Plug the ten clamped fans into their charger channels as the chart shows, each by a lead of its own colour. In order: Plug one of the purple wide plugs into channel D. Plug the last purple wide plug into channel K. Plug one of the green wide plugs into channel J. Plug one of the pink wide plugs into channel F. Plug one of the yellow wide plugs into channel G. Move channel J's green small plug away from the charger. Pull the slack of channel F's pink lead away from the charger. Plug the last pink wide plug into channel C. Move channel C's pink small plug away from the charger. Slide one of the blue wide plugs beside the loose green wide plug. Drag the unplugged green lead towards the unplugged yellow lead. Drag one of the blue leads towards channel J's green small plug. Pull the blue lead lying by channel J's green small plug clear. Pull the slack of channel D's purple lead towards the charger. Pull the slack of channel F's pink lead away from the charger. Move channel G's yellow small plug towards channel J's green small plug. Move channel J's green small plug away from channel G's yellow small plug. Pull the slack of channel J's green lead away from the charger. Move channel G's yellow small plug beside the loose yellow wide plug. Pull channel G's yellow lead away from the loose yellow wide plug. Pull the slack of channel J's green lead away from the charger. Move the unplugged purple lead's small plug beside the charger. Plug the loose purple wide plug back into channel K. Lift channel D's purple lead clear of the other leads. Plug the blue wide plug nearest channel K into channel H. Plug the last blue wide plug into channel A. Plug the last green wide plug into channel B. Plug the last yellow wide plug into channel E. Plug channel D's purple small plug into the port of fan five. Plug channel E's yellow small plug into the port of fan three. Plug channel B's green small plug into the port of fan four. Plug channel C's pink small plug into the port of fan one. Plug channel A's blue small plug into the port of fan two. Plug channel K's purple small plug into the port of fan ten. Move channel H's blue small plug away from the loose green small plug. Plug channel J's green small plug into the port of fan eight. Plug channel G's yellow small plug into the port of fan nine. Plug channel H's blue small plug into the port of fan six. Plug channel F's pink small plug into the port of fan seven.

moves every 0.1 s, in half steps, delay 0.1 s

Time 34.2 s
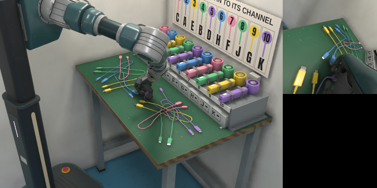C533 R505720581514599505432506573014t517528607i517570608m507544574r490540566l479539560e508617504

R504432507495438506500
R502464506493432504500e520504538
R499490504493432504500e524514551
R499498502492432502500e523516556
R499500502490432503500
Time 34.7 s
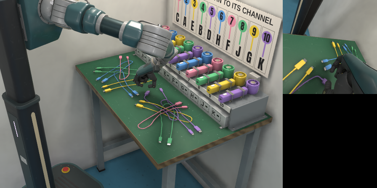C533 R506709583507600506404505527012t517528607i518566608m507544574r490540566l479539560e510616509

R498500501490434501500
R499500502492434500500
R498500501491434498500
R498500501491432498500e514506560
R498500501491434497500
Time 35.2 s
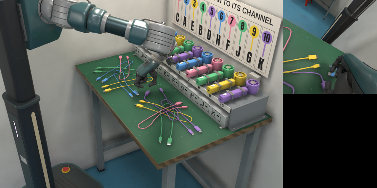C533 R506709583504600502405505468012t517528607i518566608m507544574r490540566l479539560e515620523

R499500502493434496500
R496500501493434496500
R498500501494434494500
R498500501494434494500
R498500501494434494500
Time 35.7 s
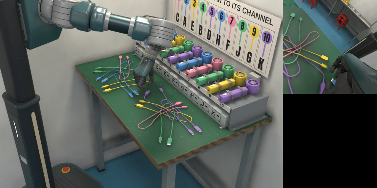C533 R507710583507600500439504421012t517528607i518566608m507544574r490540566l479539560e517621535

R500500500496434493500e504494532
R500500500498434492500
R500500500498434492500
R498500501498434492500
R500500500499434490500
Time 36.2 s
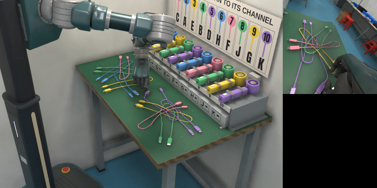C533 R508710583512599503495503400012t517528607i518566608m507544574r490540566l479539560e518620542

R500500500499434490500
R500498500502434491500
R500500500502434493500
R501500498502434493500e501488481
R500500500502450493500
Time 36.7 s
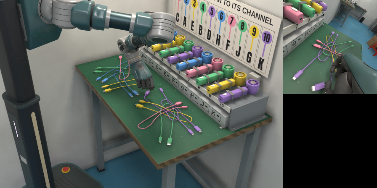C533 R508710583515598512552503414012t517528607i518566608m507544574r490540566l479539560e518619541

R498498501501476496500
hold
R498498501500500500500
hold
hold
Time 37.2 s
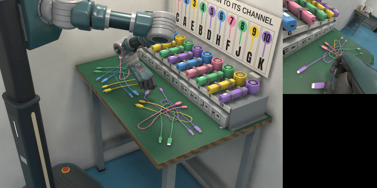C533 R509710584515598515566502424012t517528607i518566608m507544574r490540566l479539560e518617539

R496506501500492500500
R495518504500480500500
R494526506500470500500
R494528506502466499500
R494526506502466499500e495516485
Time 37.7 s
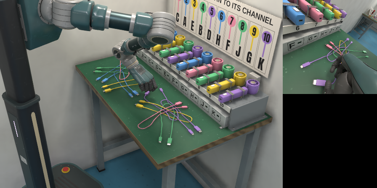C533 R508714585512598517576502435012t517528607i518566608m507544574r490540566l479539560e518618539

R494526506500468500500e495518485
R495526506500470500500
R495528506502472499500e496514487
R497526503502480499500e495516485
R496520501500490500500e495518489
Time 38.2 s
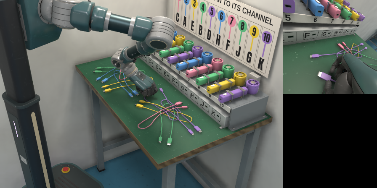C533 R507721586507598520591502458012t517528607i518566608m507544574r490540566l479539560e517622537

R498514501e496514495
R498514501
hold
R496508499i499499500
R496508499500500500500t499502499i500497499m500500499r500500499l500500499
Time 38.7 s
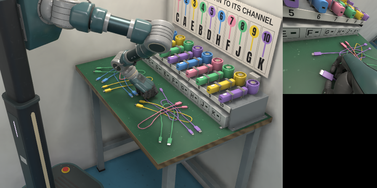C533 R507724587507598520592502460012t518528606i518566607m507544574r490540566l479539560e516625536

Rt500505498i501494498m500500497r500500497l500500497
Rt500506498i501494498l501500497
Rt501511496i502490496m500500497r500500497
Rt501517493i502486493m500500497r500500497l501501498
R498498499i502486493m500500497l500500498
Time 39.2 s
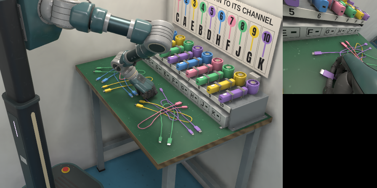C533 R507724587506598520592502460004t518533604i519560604m507544570r490540562l479539556e516625536

R496492499t502516493i503485493m500500497r500500497l500500498
R498484499t502516492i502483492m500500497l500500498
R498476499t502512494i498487494m500500497r500501497l500501498
R494460516500506500500t501508496i500490496m500500497l500501498
R488442543500516500500t501506497i501493497m500500497r500501497l500501498
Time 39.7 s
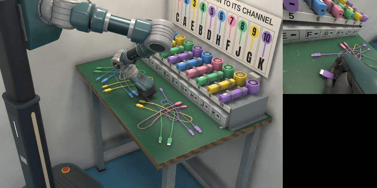C533 R507721586506598520592502460002t518534605i519560607m507544566r490541558l479540553e516624535

R486444563498526501500t502507496i502492496m500501498
R486466563498532501500t502510495i502489494r499501499l500501499
R488488556499536502500t502512494i502488493m500501499r499502499
R488496552499538502500t502514493i503486492
R488498550499538502500t501509496i502490495l500501499
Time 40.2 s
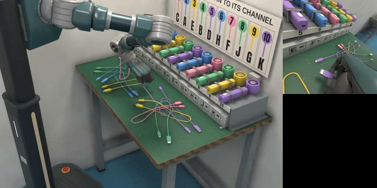C533 R505712601510598517578503438003t518534605i518560607m507545563r490543556l478542551e517624547

R486498550499538502500t501506497i502493496
R485502555499538502500t501508497i502492496
R484506559499536502500t501506497
R494516562499528502500l500499500
R507522563501518502500t501509496i501490495
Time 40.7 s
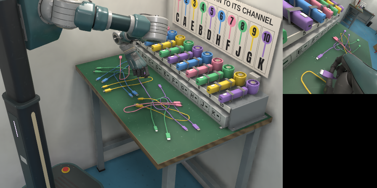C533 R502713614513598512554503416003t518534605i519560607m507545562r490543555l478543550e513630564

R512520547t501511495i501488493
R506510521500502500500t502513494i502487492
Rt502511495i503489494
Rt501506497i501492496
Ri501492496
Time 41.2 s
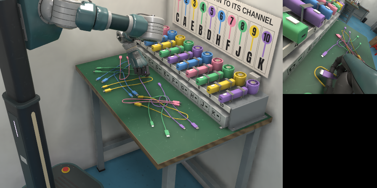C533 R504716622513599511549504413003t518534605i519560607m507545562r490543556l478542550e510633572

hold
hold
hold
hold
R518498511500506500500
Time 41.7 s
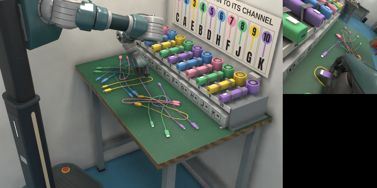C533 R504716622513599511549504413003t518534605i519560607m507545562r490543556l478542550e510633572

R541498525499512502500
R554498534499514504500
R552498532499512504500
R536498523
R521498513
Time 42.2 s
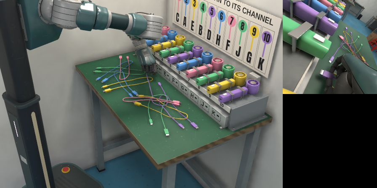C533 R515716628511599509541504409003t518534605i519560607m507545562r490543556l478542550e509632575

R508498506
R506498505
R503498503
R503498503
hold
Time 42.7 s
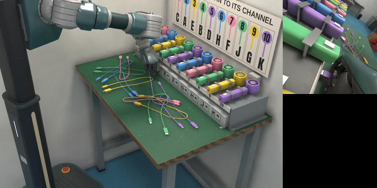C533 R517716630511599509541504409003t518534605i519560607m507545562r490543556l478542550e508632576

R503498503
R503500503t502507497i501491494
R503500503
Rt503509496i502489493
Rt503511495i503488493
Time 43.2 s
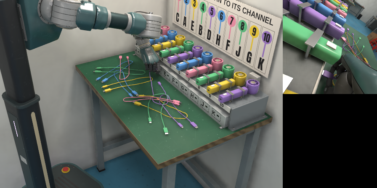C533 R518716630511599509541504409003t517534605i518560606m507545562r490543556l478542550e508632577

Rt503513494i503486492
Rt503515492i502484490
Rt503517492i502482489
Ri503483489
Rt503518491i503482489
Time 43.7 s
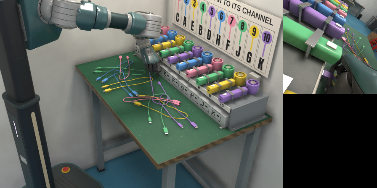C533 R518716630511599509541504409003t517534605i518559606m507545562r490543556l478542550e508632577

R502498499501500498500
R503500497503502497500
R502500501508502498500
R504500505510500497500
R505498503505500494500
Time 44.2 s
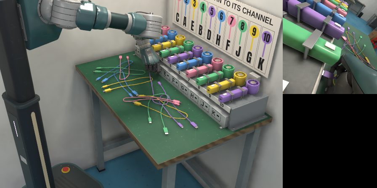C533 R518716631512598513540507409003t517535605i519559606m507545562r490543556l478542550e508632576

R507498502498500492500
R506498506491500492500
R507498508489500493500t506518490
R508498506497500497500
R512498505507500502500
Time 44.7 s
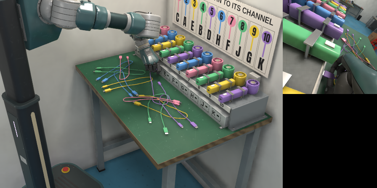C533 R519717631517598509541501409003t516535605i519559607m507545562r490543556l478542550e507632578

R512498507512500505500
R511498509509500503500
R511496509502500499500
R511496507495502497500
R506498505
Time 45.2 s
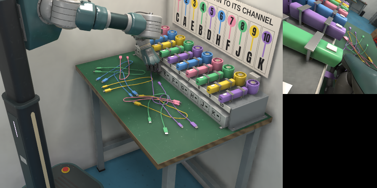C533 R520717631515598514541507409003t517535605i519559606m507545562r490543556l478542550e508632576

R502498501498500499500
hold
hold
Rt504514493i503486492
Rt501505498i501495498
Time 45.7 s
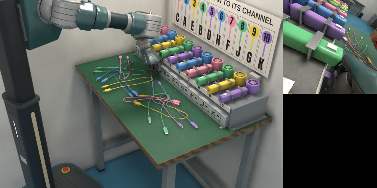C533 R520716631516598512540505409003t517535605i519559606m507545562r490543556l478542550e508632577

Rt500499500i501500500
Rt500499500i500501500
Rt501498500i500501500
Rt501497500i500501499
Rt501496501i500502499
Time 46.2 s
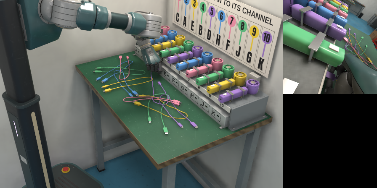C533 R521717632516598512540505409006t516533605i518562607m507545562r490543556l478542550e508632577

R498498499t500497500i500502500
R495496497t500499500m500500501
R486480494i499502501m500499505r500499502l500500503
R480464483500502500500t500500501m500499506r500498506l501499503
R489464457499512498500t500499501m500500506r500498504l501498506
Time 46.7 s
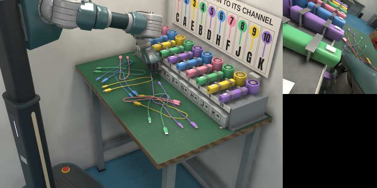C533 R520715631516598512540505409010t517529606i518564607m507545564r490543556l477542551e508631576

R505476427499524498500m500500506r500499506l501499503
R523488410498532501500m500499505r500499505l501498503
R533494402498536501500m500499504r500499505l501499503
R535498402498538501500r500500502
R533498402500538500500r500500501
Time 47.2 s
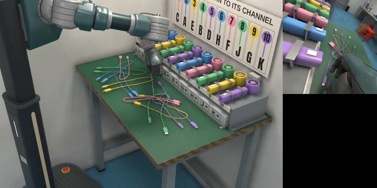C533 R524710611519598508517504402011t517528607i518565607m507543574r490540565l479539558e514628562

R535498402499538498500l500500501
R535498402498538499500e508484429
R535498402498538501500
R535498402498538501500
R534498400498536501500
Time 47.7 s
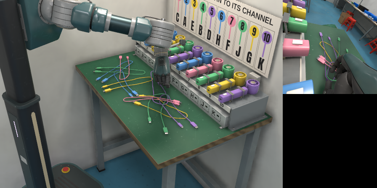C533 R534709585520598500484504401011t517528607i518565607m507543574r490540566l478539559e517625543

R535498402498536501500
R535498402499538498500
R535498402499538498500
R535496402498536501500
R535496402498536501500
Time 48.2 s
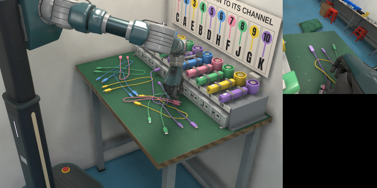C533 R543709559520598493452503412011t517528607i518565607m507543574r490540566l478539559e515622525

R536498404498538501500
R534506404500536500500
R532530413500532500500
R525548425499524498500
R514538456498514499500
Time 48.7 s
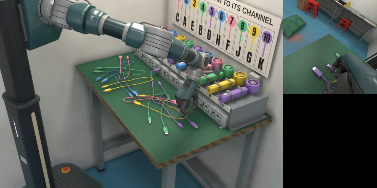C533 R553713535516598486428502431011t517528607i518565607m507543574r490540566l479539559e513621516

R504514484
hold
hold
hold
hold
R498516499500498500500
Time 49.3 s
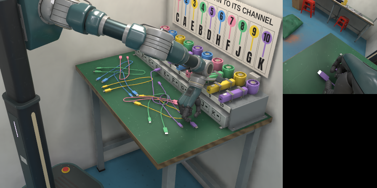C533 R554717532516598485425502433011t517528607i518565607m507543574r490540566l479539559e513623517

R497532497501494502500
R497534497
R498524499
R496516499
R496512501
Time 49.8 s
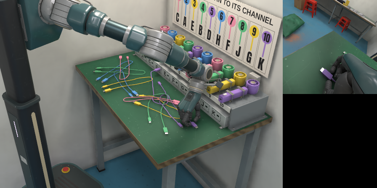C533 R554723531515598486427501432011t517528607i518565607m507543574r490540566l479539559e513626520

hold
Ri500500501
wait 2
Rt500504501i500496501
hold
Ri500496501
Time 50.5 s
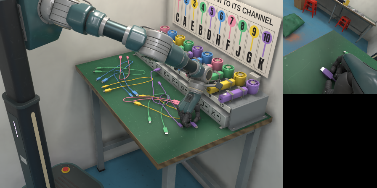C533 R554723531515598486427501432009t518530606i518564607m507543574r490540566l479539559e513627520

Rt500503500i501496500
Ri501495500
Rt500501500i500500501
Rt500506497i501494497m500500499r500500499l500501499
Rt501514493i502488493m500500497r500500497l501501498
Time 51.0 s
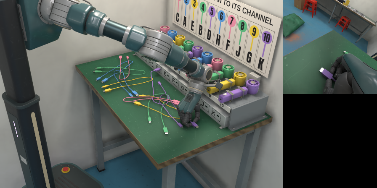C533 R554723531515598486427501432005t518532606i518560607m507543574r490540566l478539559e513627520

Rt502519490i503483490l501501497
Rm500500497r500500497
R498500501t502518491i503482490m500500497r500500497l500500498
R499492498i503482490m500500497r500500497l500500498
R499484498m500500497r500500497l500500498
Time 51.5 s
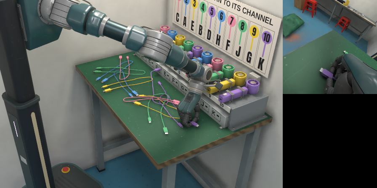C533 R554724531515598486427501432002t518535604i520560607m507543569r490540561l479540555e513627521

R498476499t502515493i502483490m500500497r500501497l500501498
R499456496499494498500t502511495i502487492m500500497l500501498
R507424489500482500500t501506498i501491495m500500497r500501497l500501498
R510420484500466500500t502506498m500500497l500501498
R509450487500452500500t502508497m500501498r500501498e495464468
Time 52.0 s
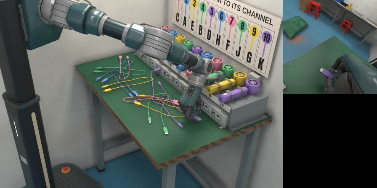C533 R556712530516598487433501426003t518534605i518560608m507543565r490541557l478541552e512622515

R505484490498444501500t501510495i502489493e492478475
R506498492498440501500i502489494m500501499r500502499
R503500491498440501500t501507496i502491495m500501499
R503498491498440499500t501507497
R503498491498442499500
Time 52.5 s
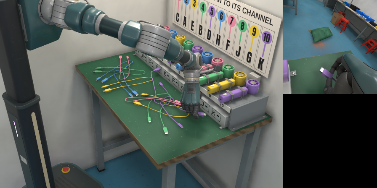C533 R558709528520598495478500403004t518534605i518559607m507545562r490543556l478542551e509615506

R504498493498442499500
R505498490498440499500
R505498490499440498500
R509512487500444500500t501508496
R514538483500450500500t501511495i502489493
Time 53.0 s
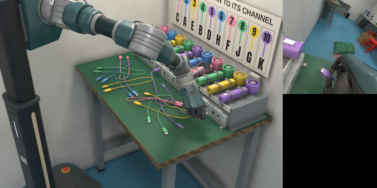C533 R560709526521598505530498405004t518534606i519559608m507545562r490543556l478542551e504612497

R512544486500464500500t501513494i502487492
R506526492t501515493i503485491
R499506498499496498500t502516491i504484489
Rt502515492i504484490
Rt501511495i502488493l500501499
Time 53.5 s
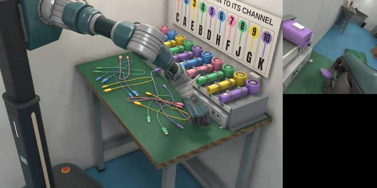C533 R562715524519598508549498413003t518534605i518559607m507545562r490543556l478542551e503612495

R498498499t501506498i502492496r499501499
hold
Rt500507497
Ri501491495r500500501l501499501
R498498499498500501500
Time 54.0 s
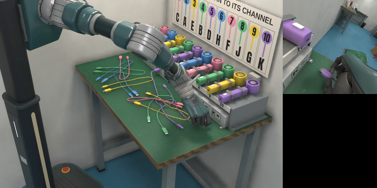C533 R562715523519598508549498413004t519534606i519559608m507545562r490544555l478543550e503612495

R495498497494494506500
R491500497488490510500
R488500495485486511500
R488500495485488511500
R491498498490492507500
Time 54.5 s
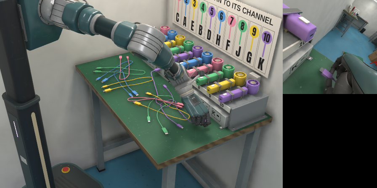C533 R561716522514599502554494416004t518533606i518559607m507545562r490544556l478542551e504612496

R496498499
hold
hold
hold
R518498511502498499500
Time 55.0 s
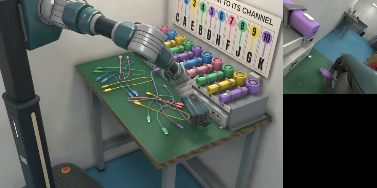C533 R560716522510599498557492418004t518533606i518559607m507545562r490544556l478542551e504612496

R539498524503498497500
R549498531503498497500
R547498530503498497500
R534498521
R521498513
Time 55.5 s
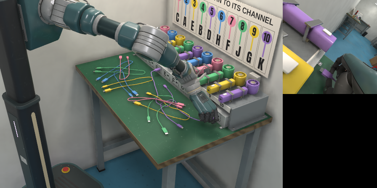C533 R570716528512599501559494419004t518533606i518559607m507545562r490544556l478542551e507615501

R511496507
R506496505
R503498503
hold
R501498504
